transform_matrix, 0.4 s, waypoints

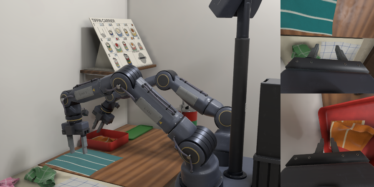R 767 -191 78, 49 0 -87, -87 1 -49, 22. L 576 209 112, -14 1 -99, -99 1 14, 56. Base. Camera -327 1354 625, 46 -87 -18, -88 -47 1
right matrix: -0.012 -0.871 0.491 0.767 -1.000 0.013 -0.002 -0.191 -0.005 -0.491 -0.871 0.078; gripper: 0.022
left matrix: -0.010 -0.990 -0.142 0.576 -1.000 0.009 0.007 0.209 -0.005 0.142 -0.990 0.112; gripper: 0.056
base: 0.000 0.000 0.000

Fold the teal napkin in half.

right matrix: -0.013 -0.865 0.501 0.735 -1.000 0.012 -0.005 -0.185 -0.001 -0.501 -0.866 0.109
left matrix: -0.010 -0.990 -0.142 0.578 -1.000 0.009 0.006 0.207 -0.005 0.142 -0.990 0.111
